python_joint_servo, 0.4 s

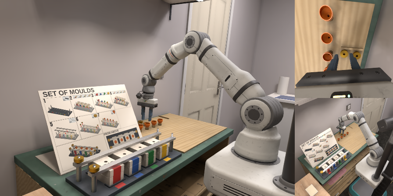R joints 9 47 82 0 51 -111, 680 -100 932, 0 0 -100, 98 19 0, 35. Torso joints 545. Base. Camera -123 848 1286, 64 -75 -18, -75 -66 6
arm.servo_j([0.161, 0.819, 1.439, 0.005, 0.883, -1.929])
arm.gripper.move(0.035)
torso.move(0.545)
base.move(0.000, 0.000, 0.000)

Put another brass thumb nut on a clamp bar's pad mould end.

arm.servo_j([0.163, 0.832, 1.444, 0.005, 0.865, -1.930])
